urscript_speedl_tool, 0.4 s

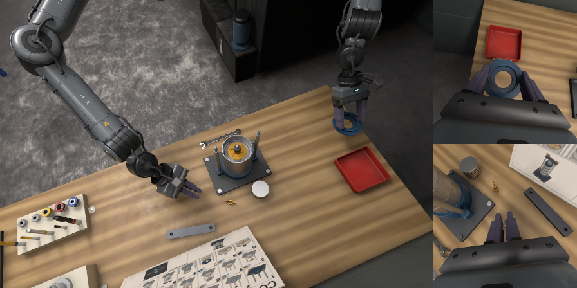R -122 752 175, 60 77 -22, -34 0 -94, 12. L 393 693 392, 20 77 -61, -95 0 -32, 67. Base. Camera 821, -6 90 42, 100 7 0

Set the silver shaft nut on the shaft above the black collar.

speedl(in_tool([0.000, 0.000, 0.000, 0.00, 0.00, 0.00]), a=5) # right
rq_move(255) # right
speedl(in_tool([0.000, 0.000, 0.000, 0.00, 0.00, 0.00]), a=5) # left
rq_move(99) # left
set_base([0.001, -0.004, 0.027])
